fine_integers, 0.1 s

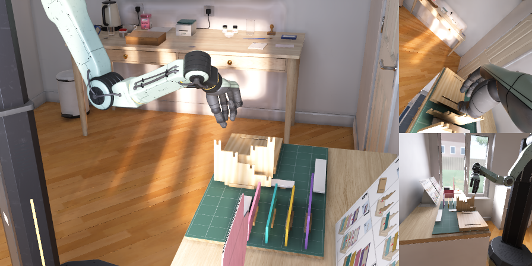R 431 -392 209, 21 -7 -97, 86 49 15, 22, tips 20 35 148, 31 77 150, 8 77 150, -13 48 80. Base. Camera -421 -1463 793, 52 74 -42, 81 -58 -2
43111,-39186,20903,14823,25123,665,2221,1954,3550,14850,3064,7661,14990,788,7700,14977,-1312,4818,8002,0,0,0

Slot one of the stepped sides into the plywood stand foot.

43051,-41650,19193,13988,25504,-567,2258,1967,3513,14877,3063,7695,15001,836,7685,14983,-1310,4818,8014,4,0,0
